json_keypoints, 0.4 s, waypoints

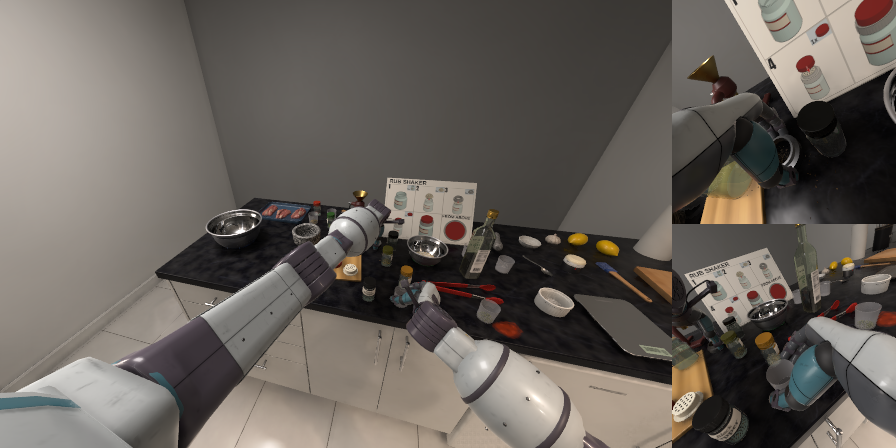R 712 10 963, 48 56 -68, 77 -64 1, 63, tips 21 16 154, 30 99 155, 6 99 154. L 1025 180 935, 4 1 -100, -96 -29 -4, 62, tips 21 -15 153, 30 -96 155, 5 -98 155. Base. Camera 134 33 1555, 80 31 -51, 37 -93 0
{"right": {"points": [655.3, -57.3, 1044.2, 680.7, 36.6, 962.6, 744.0, -16.5, 963.1], "thumb": [21.4, 16.3, 153.7], "index": [29.9, 99.3, 154.8], "middle": [5.8, 99.2, 154.5]}, "left": {"points": [1020.2, 179.2, 1054.6, 985.8, 168.4, 933.1, 1063.9, 192.4, 936.3], "thumb": [20.9, -14.8, 153.3], "index": [30.4, -96.0, 154.9], "middle": [5.4, -98.1, 154.8]}, "base": [0.0, 0.0, 0.000]}

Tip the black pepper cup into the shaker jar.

{"right": {"points": [656.2, -58.1, 1043.6, 681.4, 35.9, 962.2, 744.9, -17.3, 962.5], "thumb": [21.5, 15.4, 153.7], "index": [29.8, 99.6, 154.8], "middle": [5.9, 98.7, 154.4]}, "left": {"points": [1034.5, 181.4, 1051.3, 1007.9, 172.1, 929.8, 1071.9, 193.7, 933.0], "thumb": [24.2, -50.8, 146.4], "index": [29.3, -73.0, 150.5], "middle": [5.7, -84.4, 151.9]}}
